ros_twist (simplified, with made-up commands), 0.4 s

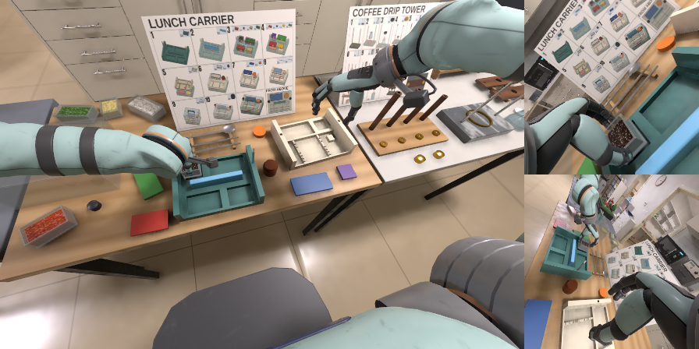R 451 -281 212, 0 0 -100, 67 74 0, 56, tips 12 5 105, 18 73 106, 3 73 105. L 508 57 58, 0 3 -100, -100 2 0, 43, tips 13 -9 104, 18 -64 105, 3 -65 105. Base. Camera 181 -24 507, 47 -19 -86, -28 -96 6

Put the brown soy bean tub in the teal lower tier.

right_twist: {linear: {x: 0.000, y: 0.000, z: 0.000}, angular: {x: 0.00, y: 0.00, z: 0.00}}
right_gripper: {position: 0.055}
right_thumb: {thumb_x: 0.000, thumb_y: 0.000, thumb_z: 0.000}
right_index: {index_x: 0.000, index_y: 0.000, index_z: 0.000}
right_middle: {middle_x: 0.000, middle_y: 0.000, middle_z: 0.000}
left_twist: {linear: {x: 0.000, y: -0.002, z: -0.026}, angular: {x: 0.00, y: 0.00, z: 0.00}}
left_gripper: {position: 0.028}
left_thumb: {thumb_x: 0.000, thumb_y: 0.000, thumb_z: 0.000}
left_index: {index_x: 0.000, index_y: 0.000, index_z: 0.000}
left_middle: {middle_x: 0.000, middle_y: 0.000, middle_z: 0.000}
cmd_vel: {linear: {x: 0.000, y: 0.000}, angular: {z: 0.000}}
